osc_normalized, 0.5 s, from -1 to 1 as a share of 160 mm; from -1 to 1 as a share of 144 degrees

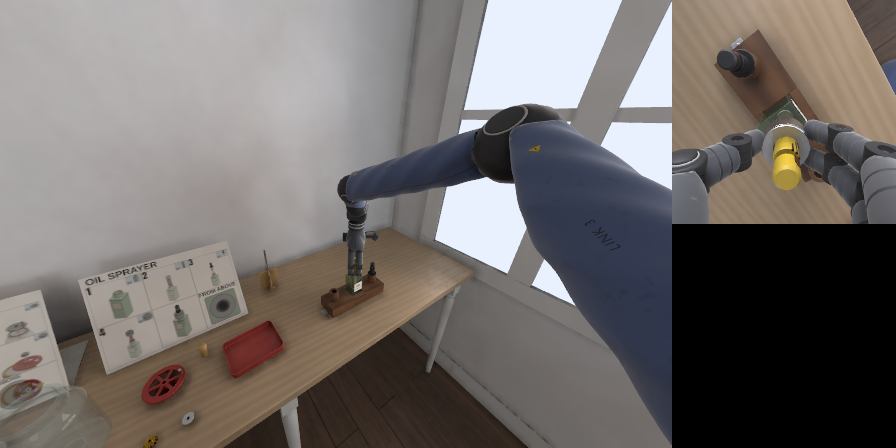R 866 185 161, 0 0 -100, -97 -23 0, 36, tips 0 -30 176, 15 29 178, -15 29 178. Base. Camera 146 28 715, 85 28 -44, 31 -95 0

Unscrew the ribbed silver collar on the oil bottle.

[-0.008, 0.014, 0.004, -0.001, 0.002, 0.423, 0.73, 0.000, 0.000, 0.000, 0.000, 0.006, 0.001, 0.000, 0.000, 0.000, 0.000, 0.000, 0.000]
